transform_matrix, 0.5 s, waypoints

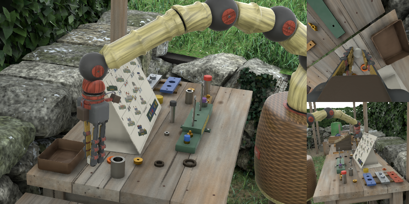R 795 276 75, 1 0 -100, 64 -77 1, 30. Base. Camera 751 1636 804, -9 -92 -38, -100 8 5
matrix: 0.769 0.639 0.008 0.795 0.639 -0.769 -0.002 0.276 0.005 0.007 -1.000 0.075; gripper: 0.030
base: 0.000 0.000 0.000

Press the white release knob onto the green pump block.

matrix: 0.588 0.809 0.000 0.642 0.809 -0.588 -0.003 0.169 -0.003 0.002 -1.000 0.129; gripper: 0.000
